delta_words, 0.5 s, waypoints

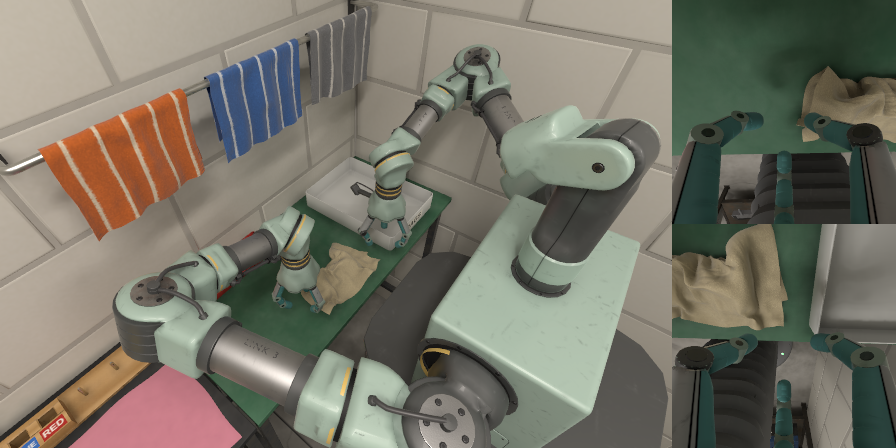R 104 692 626, 0 100 0, 92 0 40, 66, tips 0 -41 146, 35 20 147, -36 21 146. L -99 734 466, 0 100 0, 18 0 98, 51, tips 0 34 147, 29 -17 147, -29 -16 147. Base. Camera 1625, -2 72 70, 100 3 0

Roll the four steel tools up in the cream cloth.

R left 5 down 5 near 4 ccw 21 close 1t500500500i500500500m500500500 L right 6 near 5 cw 21 open 1t500501500i500500500m500500500 B500500500
